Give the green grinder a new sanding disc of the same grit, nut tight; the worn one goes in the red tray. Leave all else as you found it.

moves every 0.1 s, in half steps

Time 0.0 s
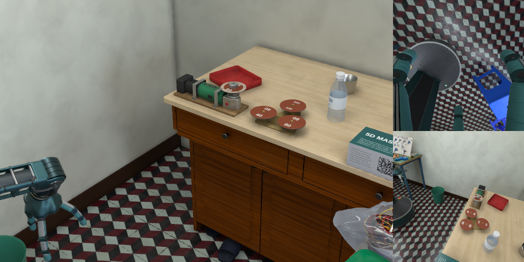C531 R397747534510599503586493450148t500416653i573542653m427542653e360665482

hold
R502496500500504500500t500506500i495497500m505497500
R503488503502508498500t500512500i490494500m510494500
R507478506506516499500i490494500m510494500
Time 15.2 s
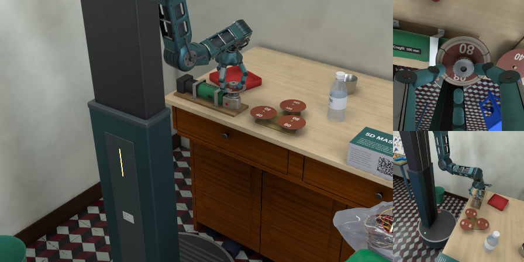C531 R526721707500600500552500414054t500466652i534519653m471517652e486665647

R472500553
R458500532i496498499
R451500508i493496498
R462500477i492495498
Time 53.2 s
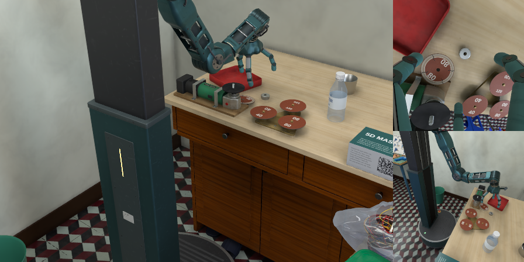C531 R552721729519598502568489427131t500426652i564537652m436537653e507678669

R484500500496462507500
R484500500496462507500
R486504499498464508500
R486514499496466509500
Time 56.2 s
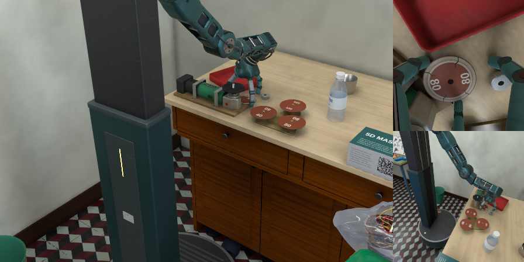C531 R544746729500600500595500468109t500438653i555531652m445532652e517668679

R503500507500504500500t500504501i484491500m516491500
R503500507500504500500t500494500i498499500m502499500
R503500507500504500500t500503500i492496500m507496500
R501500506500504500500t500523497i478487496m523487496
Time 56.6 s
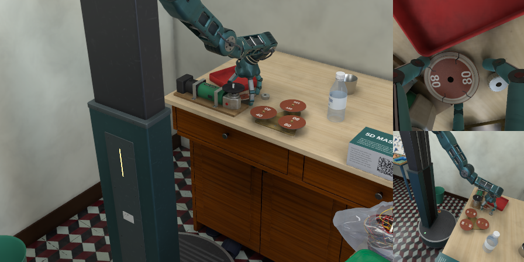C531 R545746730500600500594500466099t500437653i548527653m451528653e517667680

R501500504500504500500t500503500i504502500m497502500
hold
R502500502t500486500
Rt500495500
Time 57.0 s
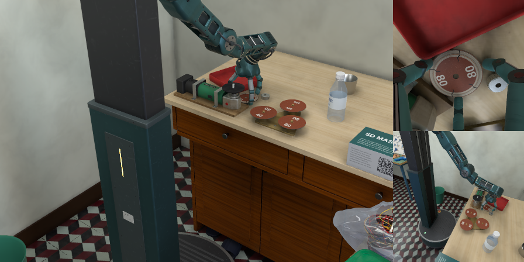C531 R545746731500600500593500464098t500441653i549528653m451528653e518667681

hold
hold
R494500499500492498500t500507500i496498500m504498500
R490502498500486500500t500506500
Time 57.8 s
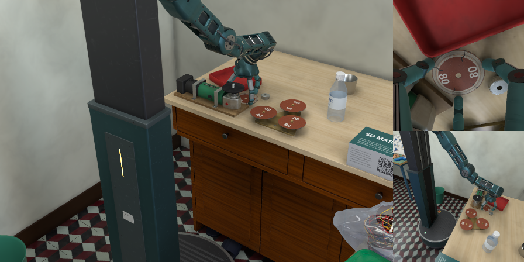C531 R544746731500600500596500471090t500446653i546526653m453527653e517667681

R500492500t500504500i496498500m504498500
R500482500i496498500m504498500
R500472500t500505500i496498500m504498500
R498466500t500505500i496497500m504498500
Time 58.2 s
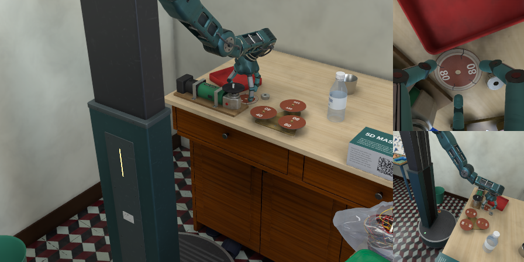C531 R544742731500600500596500471081t500450653i541524653m458524653e516668680

R498454502502504500500t500505500i496497500m504497500
R499446506502508498500t500505500i496497500m504497500
R498450510505516497500t500505500i495497500m504497500
R495462515509522496500t500505500i495497500m505497500
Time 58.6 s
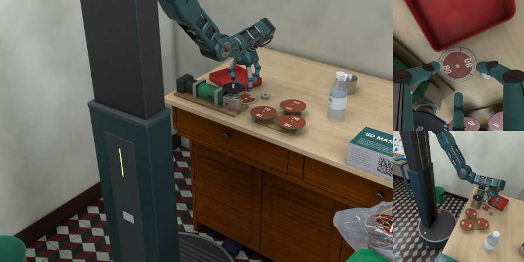C531 R543732733502600503593499463069t500457653i536521653m462522653e514671677

R491470521511530494500t500506500i495497500m505497500
R491470523513534495500t500506500i495497500m505497500
R491468525515536495500t500506500i495497500m505497500
R493470523517536496500t500506500i495497500m505497500
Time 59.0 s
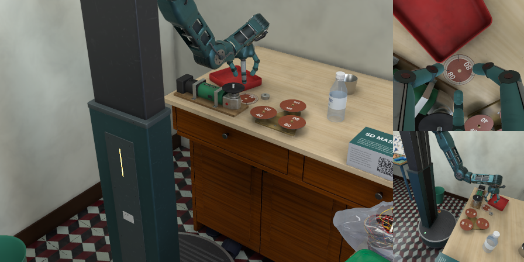C531 R542726738507599512582501442056t500464653i531518653m468519653e508676673

R493470523517536498500t500506500i495497500m505497500
R493470523517534498500t500506500i495497500m505497500
R491472525516534500500t500506500i495497500m505497500
R491476525516536500500t500506500i495497500m505497500
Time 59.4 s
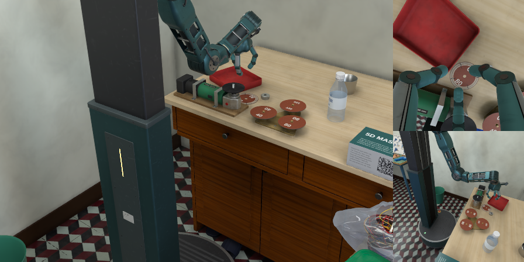C531 R540720743512597521565508424042t500471653i525514653m474515653e503680669

R492482527518536502500t500506500i495497500m505497500
R492488527518536502500t500506500i495497500m505497500
R492494529516534503500t500506500i495497500m505497500
R491500531515534505500t500506500i495497500m505497500
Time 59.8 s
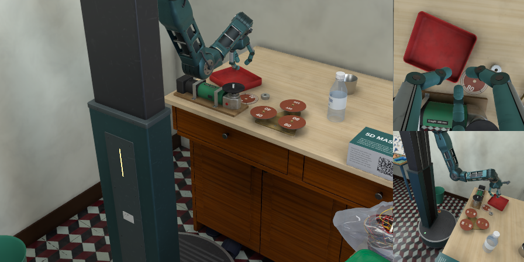C531 R539717749516595528544519412029t500478653i519511653m479512653e498682666

R491506531517536508500t500506500i495497500m505497500
R491512531516536510500t500506500i495497500m505497500
R489514532514536509500t500506500i495497500m505497500
R489514532514534511500t500506500i495497500m505497500
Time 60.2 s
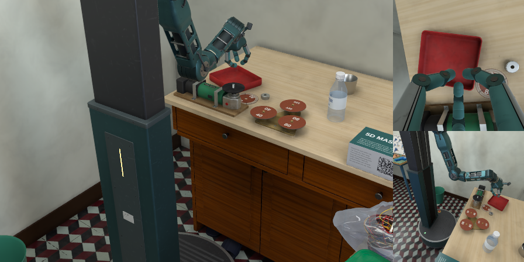C531 R536720755517593533518530406015t500486653i514508653m485509653e494683665

R489514530516534512500t500506500i495497500m505497500
R491514531516534512500t500506500i495497500m505497500
R492514529514530509500t500506499i494497499m505497499
R492510525510526508500t500506499i494497499m506497499
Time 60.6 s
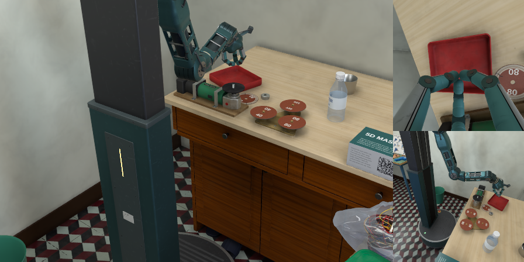C531 R535722762518590539495540409002t500493653i508505653m490506653e492684666

R494508517509518506500i495497500m505497500
R497504512505512503500t500503500m505497500
R499502504502506502500t500503499i496498498m503498499
Rt500506497i493496495m506496496
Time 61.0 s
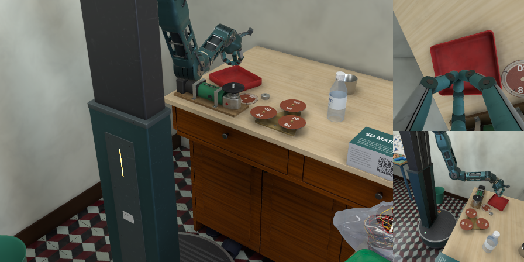C531 R534723764519590540486542410000t500493654i507504654m492504654e491684666

Rt500505497i494496496m505497496
R500500500t500506497i493496496m506496496
Rt500505498m505497497
R501502494500502502500t500492501i505503500m494503501
R505502487497504503500t500469502i527515502m473515502
R507504479495504505500t500452500i541523500m460523500
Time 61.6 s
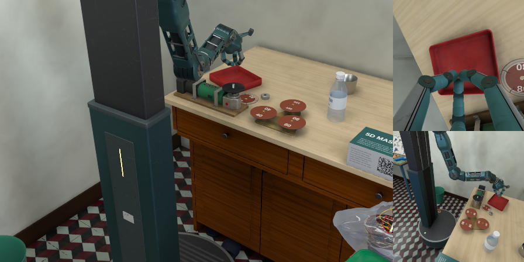C531 R534723763518590539485542411003t500490654i508505653m491505653e491684666

R508506473492506507500t500460499i538522499m463521499
R512506466490508508500t500476497
R513506460488510510500t500491498
R514508454485510511500
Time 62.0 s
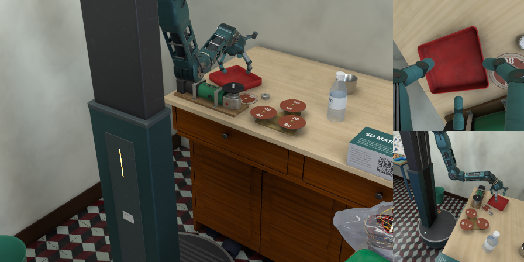C531 R537725756515594532478535409095t500444653i549528653m451528653e491684664

R517508452485512511500
R517508450485512511500
R517510449483514511500
R517510449483514511500
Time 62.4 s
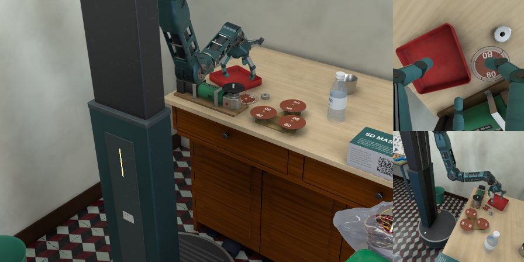C531 R540727745510597521468523408098t500443653i550529653m450529653e492685663

R517510450483512511500
R514514456484510509500
R512520462484510507500
R509528469486506507500
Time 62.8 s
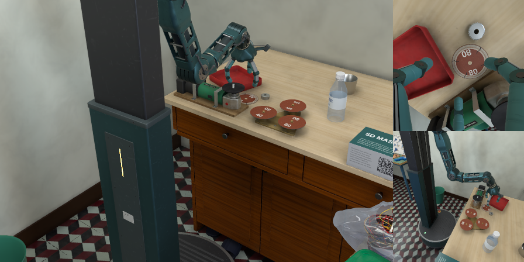C531 R543730736505599509459510409098t500443653i550529653m450529653e494684662

R507532477488504508500
R504530482489502506500
R503526488491500502500
R501520494494500501500
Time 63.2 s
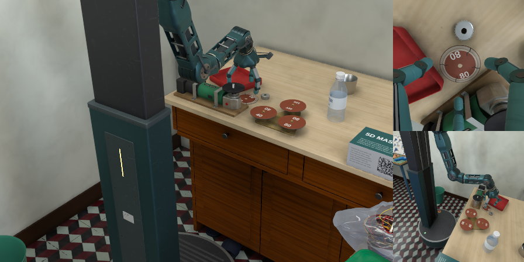C531 R544735732501600502457502410098t500443653i550529653m450529653e495684663

R501514496
R500506500498500502500
R500502500
hold
